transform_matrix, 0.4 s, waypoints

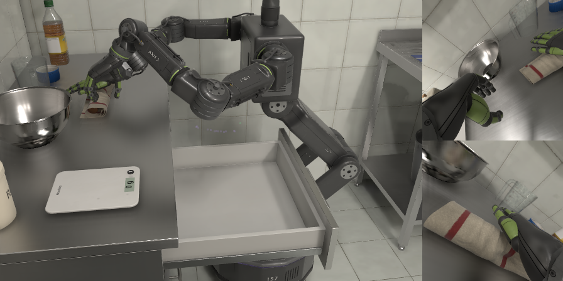R 658 23 906, 31 4 -95, 95 -4 31, 29, tips 56 104 74, 27 144 97, 4 153 102, -18 145 97, -40 123 85. L 578 252 1041, -1 0 -100, -100 1 1, 46, tips 15 -16 124, 21 -77 126, 4 -77 125, -13 -78 122, -28 -80 109. Base. Camera 378 1450 1572, -9 -86 -51, -99 10 -1
right matrix: 0.025 0.951 0.309 0.658 0.998 -0.041 0.045 0.023 0.055 0.307 -0.950 0.906; gripper: 0.029; thumb: 0.056 0.104 0.074; index: 0.027 0.144 0.097; middle: 0.004 0.153 0.102; ring: -0.018 0.145 0.097; little: -0.040 0.123 0.085
left matrix: -0.008 -1.000 -0.007 0.578 -1.000 0.008 0.001 0.252 0.000 0.007 -1.000 1.041; gripper: 0.046; thumb: 0.015 -0.016 0.124; index: 0.021 -0.077 0.126; middle: 0.004 -0.077 0.125; ring: -0.013 -0.078 0.122; little: -0.028 -0.080 0.109
base: 0.000 0.000 0.000

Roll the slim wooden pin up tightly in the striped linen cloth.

right matrix: 0.024 0.950 0.310 0.658 0.998 -0.041 0.049 0.022 0.059 0.308 -0.950 0.907; thumb: 0.056 0.104 0.075
left matrix: -0.009 -1.000 -0.009 0.578 -1.000 0.009 0.002 0.251 -0.002 0.009 -1.000 1.041; thumb: 0.015 -0.017 0.124; middle: 0.004 -0.078 0.125
